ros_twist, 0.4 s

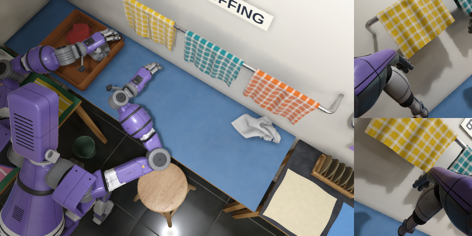R 664 -156 984, 61 -10 -79, 78 -14 62, 92, tips 15 -7 124, 21 100 126, 4 100 125, -12 101 122. L 696 72 1006, 57 -22 -80, -73 31 -61, 92, tips 15 7 124, 21 -100 125, 4 -100 125, -13 -100 122. Base. Camera 159 -567 2126, 31 17 -93, 49 -87 1

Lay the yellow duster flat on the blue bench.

right_twist: {linear: {x: -0.019, y: -0.025, z: 0.061}, angular: {x: -0.08, y: -0.50, z: 0.09}}
right_gripper: {position: 0.092}
right_thumb: {thumb_x: 0.000, thumb_y: 0.000, thumb_z: 0.000}
right_index: {index_x: 0.000, index_y: 0.000, index_z: 0.000}
right_middle: {middle_x: 0.000, middle_y: 0.000, middle_z: 0.000}
right_ring: {ring_x: 0.000, ring_y: 0.000, ring_z: 0.000}
left_twist: {linear: {x: -0.036, y: -0.049, z: 0.039}, angular: {x: -0.15, y: -0.51, z: 0.31}}
left_gripper: {position: 0.092}
left_thumb: {thumb_x: 0.000, thumb_y: 0.000, thumb_z: 0.000}
left_index: {index_x: 0.000, index_y: 0.000, index_z: 0.000}
left_middle: {middle_x: 0.000, middle_y: 0.000, middle_z: 0.000}
left_ring: {ring_x: 0.000, ring_y: 0.000, ring_z: 0.000}
cmd_vel: {linear: {x: 0.000, y: 0.000}, angular: {z: 0.000}}
